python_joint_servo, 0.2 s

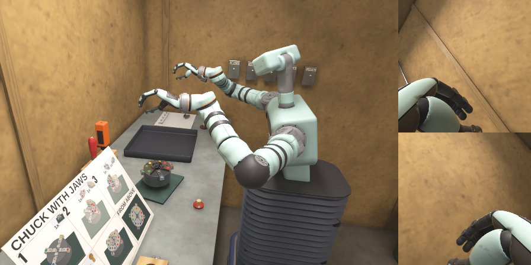R joints 80 65 -31 123 46 -98 106, 608 -197 384, 83 6 -56, 56 -20 80, 20, tips 13 23 104, 18 56 105, 3 56 105. L joints 70 86 -26 125 49 -89 105, 592 320 384, 81 12 -58, -54 -25 -81, 20, tips 13 -23 105, 17 -56 105, 3 -55 105. Torso joints 160. Base. Camera 308 1112 678, 11 -90 -41, -99 -15 6
right.servo_j([1.392, 1.137, -0.548, 2.155, 0.806, -1.713, 1.847])
right.gripper.move(0.020)
right.move_thumb(0.013, 0.023, 0.104)
right.move_index(0.018, 0.056, 0.105)
right.move_middle(0.003, 0.056, 0.105)
left.servo_j([1.221, 1.507, -0.456, 2.176, 0.859, -1.553, 1.835])
left.gripper.move(0.020)
left.move_thumb(0.013, -0.023, 0.105)
left.move_index(0.017, -0.056, 0.105)
left.move_middle(0.003, -0.055, 0.105)
torso.move(0.160)
base.move(0.000, 0.000, 0.000)

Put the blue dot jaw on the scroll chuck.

right.servo_j([1.312, 1.218, -0.513, 2.168, 0.811, -1.621, 1.817])
right.gripper.move(0.021)
right.move_middle(0.003, 0.057, 0.105)
left.servo_j([1.222, 1.506, -0.456, 2.177, 0.860, -1.555, 1.835])
